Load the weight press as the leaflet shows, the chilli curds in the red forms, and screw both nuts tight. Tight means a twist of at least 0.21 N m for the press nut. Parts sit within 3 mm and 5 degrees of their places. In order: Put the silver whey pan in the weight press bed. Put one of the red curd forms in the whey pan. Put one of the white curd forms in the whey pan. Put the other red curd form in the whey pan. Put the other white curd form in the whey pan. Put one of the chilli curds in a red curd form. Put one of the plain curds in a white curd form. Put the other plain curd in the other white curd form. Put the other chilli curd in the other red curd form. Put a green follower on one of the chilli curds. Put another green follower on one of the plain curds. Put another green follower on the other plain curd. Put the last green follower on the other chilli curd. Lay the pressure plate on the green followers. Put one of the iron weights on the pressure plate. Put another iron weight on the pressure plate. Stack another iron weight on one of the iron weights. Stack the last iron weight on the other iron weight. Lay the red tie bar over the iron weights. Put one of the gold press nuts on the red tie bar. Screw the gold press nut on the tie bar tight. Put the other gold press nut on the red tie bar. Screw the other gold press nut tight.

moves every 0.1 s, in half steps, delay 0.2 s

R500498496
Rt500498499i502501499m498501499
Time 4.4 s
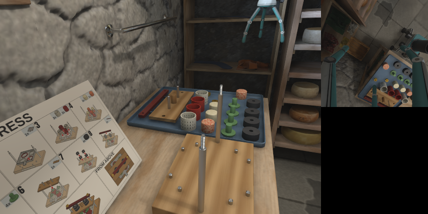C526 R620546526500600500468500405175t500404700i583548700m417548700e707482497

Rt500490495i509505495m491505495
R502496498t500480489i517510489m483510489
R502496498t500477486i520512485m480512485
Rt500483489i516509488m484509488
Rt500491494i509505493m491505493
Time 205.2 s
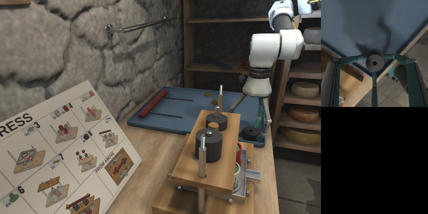C526 R571607412500600500597500475063t500462699i533519700m467519699e622508483

Rt500505500i495497500m504497500
Rt500505500i495497500m504497500
Rt500505500i499500500m504498500
Rt500506498i491495497m508496498
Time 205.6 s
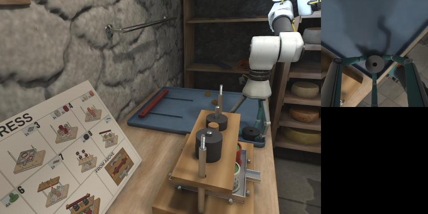C526 R571608412500600500597500475052t500468700i528516700m471516700e622508483

Rt500519494i474485491m525486492
R502490498t500531490i459476483m539477484
R502474498t500534489i456474481m543476482
R500444496t500532489
R496410492m542478482
R493380484e496436502
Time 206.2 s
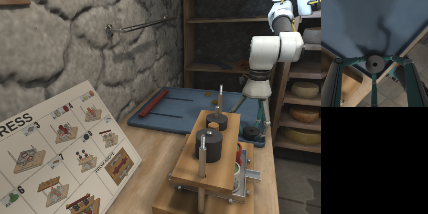C526 R571607412500600500597500475048t500471698i527516699m473514699e622507483

R487362475t500531490m542478482e488422495
R480358465
R473360452
R463368440
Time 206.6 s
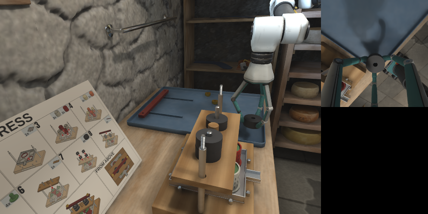C526 R569589410500600500597500475048t500472698i527517699m473515699e621496483

R456374429
R449384421
R439392416i457473481m543478482e440444428
R425406417e437452418
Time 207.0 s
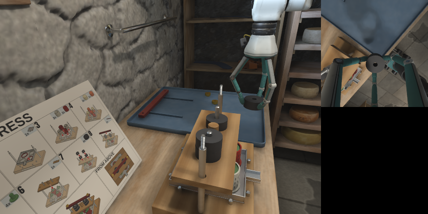C526 R563569401500600500597500475048t500472698i527517699m473515699e613486475

R408424422e435462410
R392450432e435480406
R381476443e439494406
R388494455
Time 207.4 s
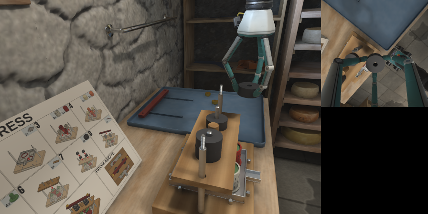C526 R551555389500600500597500475048t500472698i527516699m474515699e602479461

R412506469
R441508481
R469510490
R488508495i457474481m543479482
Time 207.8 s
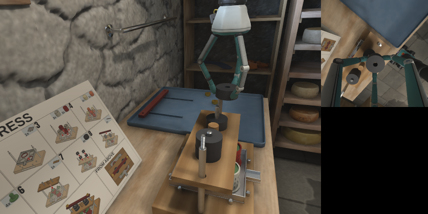C526 R534554382501600500597499475048t500472698i528516699m474515699e595480449

R498506498
R502502498
hold
hold
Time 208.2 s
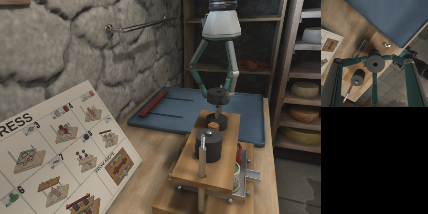C526 R531556381500600500597500475048t500472698i528516699m474516699e594482448

hold
R500498494
R500504494
R500514494
R500526496
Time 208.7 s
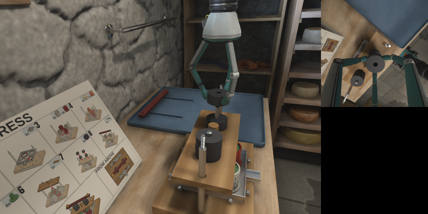C526 R531557381500600500597500475048t500472698i528516699m474516699e594482448

R502540496t500530491i456475481m543479481
R502550496
R502548496
R502540496e498520500
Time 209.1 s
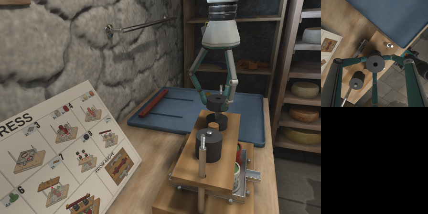C526 R531563381500600500597500475048t500472698i528516699m474516699e594485448

R504524496
hold
hold
hold
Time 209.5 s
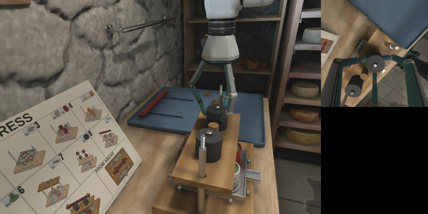C526 R531569380500600500597500475048t500472698i528516699m474516699e594488448

R500498498t500515496i476487493m523489493
Rt500501500i500500501m500500501
Rt500499500i501500500m499500500
Rt500499500i501501500m499501500
R502498498t500499499i501501499m499501499
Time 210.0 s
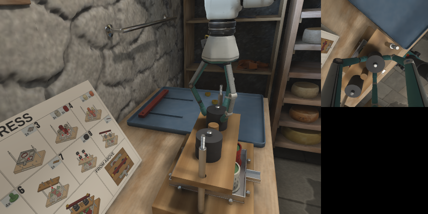C526 R531569380500600500597500475051t500470698i529517700m473517700e593488448

Rt500498500i502501500m499501500
Rt500492501i505503500m494503500
Ri504502500
hold
hold
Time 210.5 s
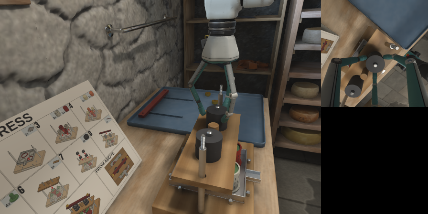C526 R531569381500600500597500475064t500462699i534520700m467520699e594488448

R502480498
R498460500t500499500
R483430511
R466416526502502502500t500502500i498498500m502498500
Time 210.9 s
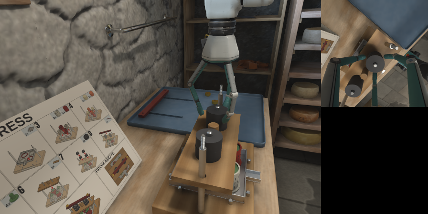C526 R531567381500600500597500475066t500461699i535520699m466520699e594487448

R449426557502504504500t500504500i496497500m504497500e506464502
R443452585504504506500
R455494612504504506500t500504500i496498500m504498500
R475526625504504506500t500504500i496498500m504498500
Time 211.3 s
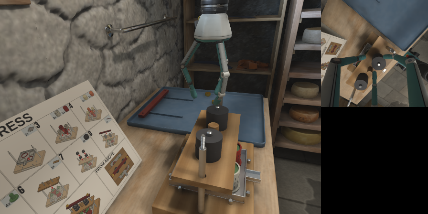C526 R524556388498600501596502473059t500464699i531518700m469518699e595482448

R496550628502504506500t500502500i496498499
R507556621502504506500t500513497i482490495m517490495e545528579
R510548599502504506500t500503500i496498499m504498499e542524567
R510538573t500512498i486492497m514492497
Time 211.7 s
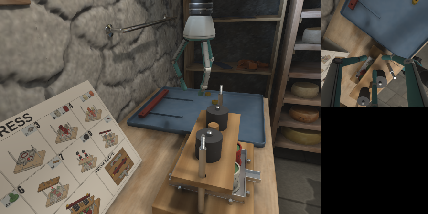C526 R520561408495600502596505471044t500470698i524514698m476514698e600485459

R506522540t500494502i509505503m491505503
hold
hold
hold
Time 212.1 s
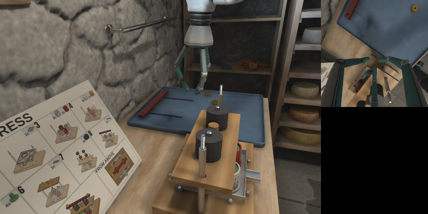C526 R521566418493600502595507470043t500471699i523513699m477514699e604487465

hold
hold
B504499500
B517499500
B533500500
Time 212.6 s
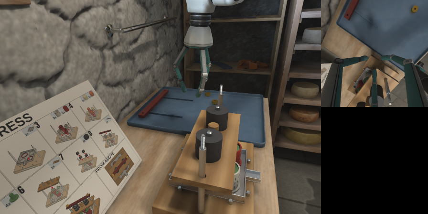C526 R521566418493600502595507470049t500469699i527515699m474515699e604487465

B546500500
B551500500
R502498496 B547500501
B534500501
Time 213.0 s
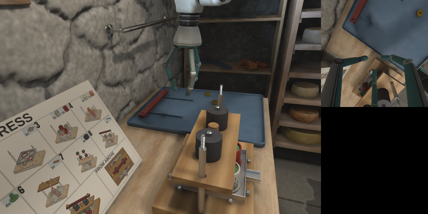C526 R507567423493600502595507470049t500469699i527515699m474515699e588488471

B516500500
hold
hold
hold
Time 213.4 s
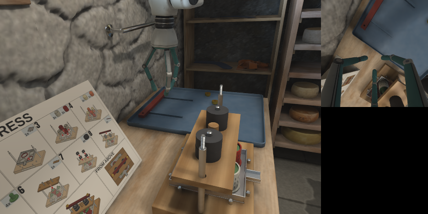C526 R496567427494600502595507470049t500469699i527515699m474515699e579487474

hold
hold
hold
R499502512
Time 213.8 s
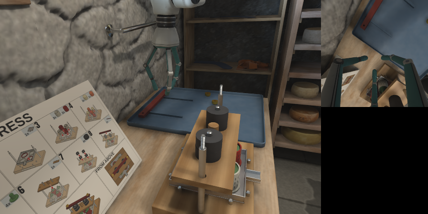C526 R497567426493600502595507470049t500469699i527515699m474515699e580488473

R496510530
R493522558502502502500
R489530582502502504500
R486538603502504506500
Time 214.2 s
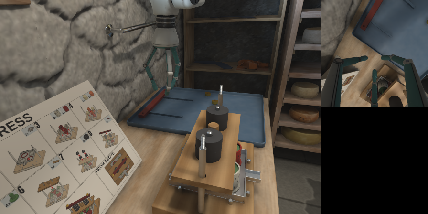C526 R496568429493600502595507470049t500469699i527515699m473515699e581489475

R485544615502506508500e534526540
R485546621504506508500e530528536
R483546623503506510500e530528534
R483548623503506510500e528528530
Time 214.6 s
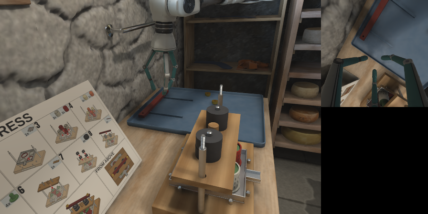C526 R494574445490599503594510468049t500469699i527515699m473515699e585492481

R483548623503506510500
R483548623506504508500
R485550621506504508500
R485554615504504508500
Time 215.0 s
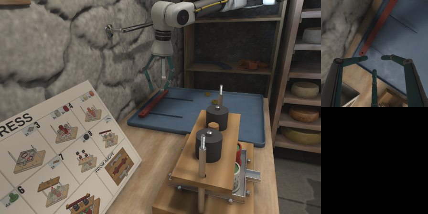C526 R490582465486599505593515465049t500469699i527515699m473515699e590497485

R488554607504504508500
R491550586
R494544560502502504500
R496532532502502502500
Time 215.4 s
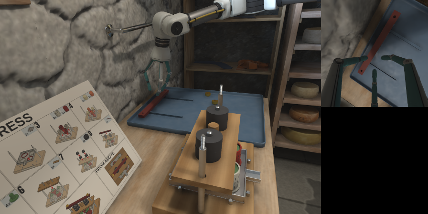C526 R487591484482598507591519464049t500469699i527515699m474515699e591503486

R499520512
hold
hold
hold
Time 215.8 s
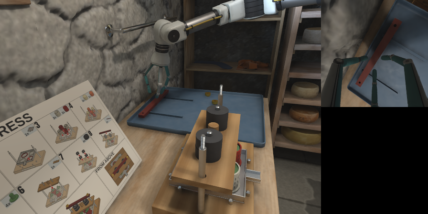C526 R486596490481598508591520463049t500469699i527515699m473515699e591505486

hold
hold
R502496496
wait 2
R502508496e494502494
R502522496
R502538496500500502500
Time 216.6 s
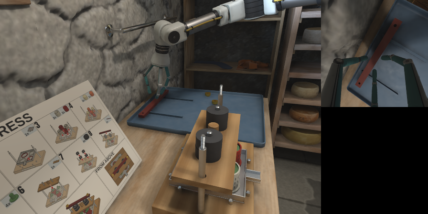C526 R486597490481598508591521463049t500469699i527515699m473515699e591505486

R502550496
R502550496
R502542496t500502500i498499500m502499500
R502526496t500508500i493496500m507496500
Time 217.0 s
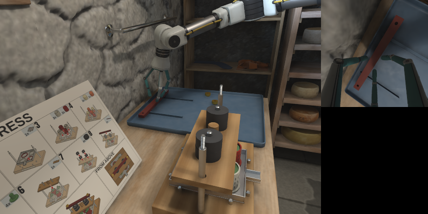C526 R486603490480598508590521463049t500469699i527515699m473515699e590509485

Rt500501500i498499500m501499500
R502504498t500505499i493496498m506496498
R502500498t500508498i490494497m510494497
Rt500512497i486492496m514492496
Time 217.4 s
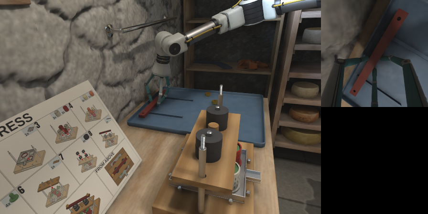C526 R486607490480598508590521463041t500472699i523513699m477513699e590511484

Rt500511497
Rt500512497i492493497m508493497
Ri494493498
R502488496m506493498
